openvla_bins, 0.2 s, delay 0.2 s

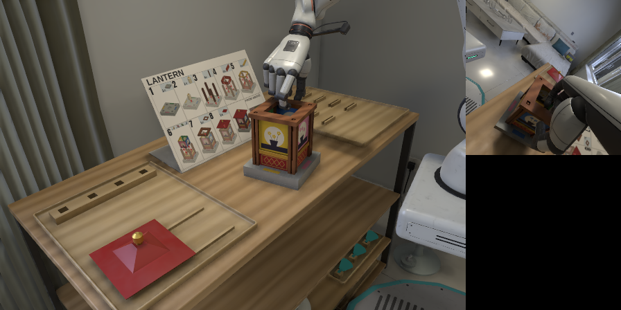R 167 -138 1056, 2 88 47, -54 40 -74, 26, tips 24 33 155, 24 99 157, 9 62 104, -14 57 91, -31 57 81. Base. Camera 585, -6 -87 -49

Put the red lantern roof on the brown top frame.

127 112 119 128 128 128 47 128 128 128 128 128 128 128 128 128 128 128 128 128 128 129 128 128 128
